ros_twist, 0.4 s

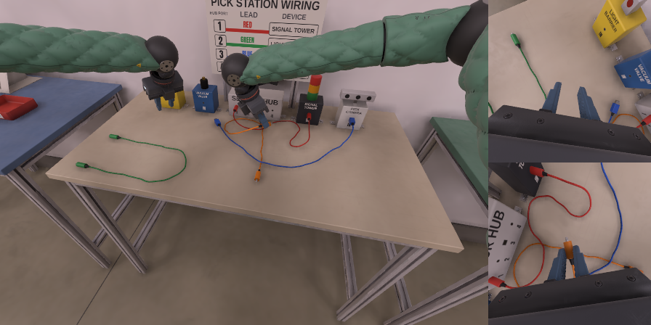R 788 -129 956, 11 -43 -90, -96 -27 0, 15. L 869 206 994, 37 23 -90, 52 -85 0, 32. Camera 148 -6 1384, 72 -6 -69, -9 -100 0

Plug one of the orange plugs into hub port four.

right_twist: {linear: {x: 0.098, y: -0.049, z: -0.001}, angular: {x: 0.00, y: 0.00, z: 1.17}}
right_gripper: {position: 0.000}
left_twist: {linear: {x: -0.011, y: -0.179, z: 0.001}, angular: {x: -0.01, y: 0.01, z: -0.51}}
left_gripper: {position: 0.032}
